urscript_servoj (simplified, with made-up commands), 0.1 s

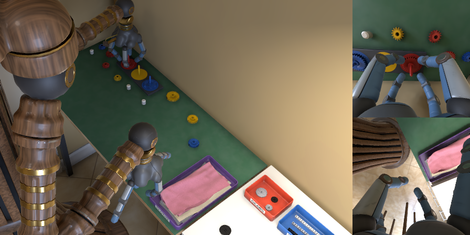R joints -53 -37 27 135 19 -99 91, 299 -213 974, -1 5 -100, 54 -84 -5, 28, tips 0 -24 179, 146 0 157, 0 24 179, -146 0 158. L joints 60 13 -31 76 7 -87 -58, 523 554 828, 1 0 -100, -88 47 0, 56, tips 0 37 178, 37 0 179, 0 -39 179, -38 0 178. Torso joints 623. Base. Camera 21 -1018 2297, 29 59 -75, 91 -41 3
right: servoj([-0.9254, -0.6518, 0.4780, 2.3519, 0.3343, -1.7316, 1.5953])
right: rq_move(218)
right: set_thumb([0.000, -0.024, 0.179])
right: set_index([0.146, 0.000, 0.157])
right: set_middle([0.000, 0.024, 0.179])
right: set_ring([-0.146, 0.000, 0.158])
left: servoj([1.0488, 0.2223, -0.5480, 1.3341, 0.1168, -1.5177, -1.0116])
left: rq_move(182)
left: set_thumb([0.000, 0.037, 0.178])
left: set_index([0.037, 0.000, 0.179])
left: set_middle([0.000, -0.039, 0.179])
left: set_ring([-0.038, 0.000, 0.178])
set_torso([0.623])
set_base([0.000, 0.000, 0.0000])

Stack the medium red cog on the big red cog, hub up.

right: set_index([0.146, 0.000, 0.158])
right: set_ring([-0.146, 0.000, 0.157])
left: servoj([1.0547, 0.2150, -0.5390, 1.4080, 0.1112, -1.5874, -1.0176])
left: rq_move(178)
left: set_thumb([0.000, 0.039, 0.178])
left: set_index([0.039, 0.000, 0.179])
left: set_middle([0.000, -0.039, 0.178])
left: set_ring([-0.039, 0.000, 0.178])
set_base([0.000, 0.000, 0.0002])
